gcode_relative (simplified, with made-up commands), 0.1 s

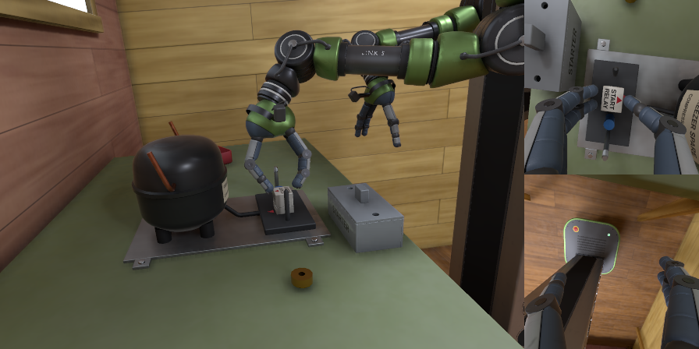R 160 -156 910, 0 0 -100, 26 -97 0, 126, tips 0 -75 146, 12 74 147, -12 74 147. L 473 148 922, -7 35 -93, 100 4 -6, 36, tips 0 26 145, 12 -27 146, -12 -27 146. Base. Camera 564 766 1154, -8 -94 -32, -99 11 -8

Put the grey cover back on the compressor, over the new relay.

T2 G91 G1 X-10.7 Y-1.6 Z0.1 A0.0 B0.0 C0.0 S38.8
T2 M100 (index) 0.0 -1.4 0.0
T2 M100 (middle) 0.0 -1.4 0.0
